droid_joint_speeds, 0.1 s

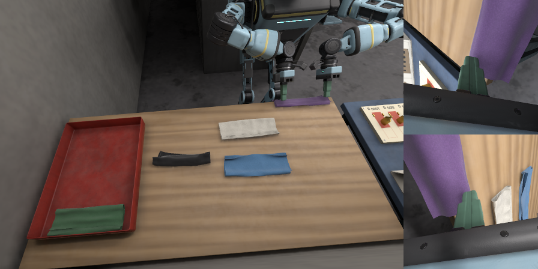R joints 143 30 -116 128 -133 77 20, 529 -112 889, 72 -1 -70, 70 -2 72, 0. L joints 134 30 -108 126 -136 81 14, 534 94 888, 73 -2 -69, -69 1 -73, 0. Torso joints 328. Base. Camera 1096 -532 1597, -51 2 -86, 10 99 -4

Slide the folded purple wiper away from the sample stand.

[-0.13, -0.03, -0.05, -0.03, -0.15, 0.00, 0.06, 0.99, -0.11, -0.02, -0.06, -0.05, -0.13, -0.03, 0.03, 1.00, 0.000, 0.000, 0.000, 0.00]
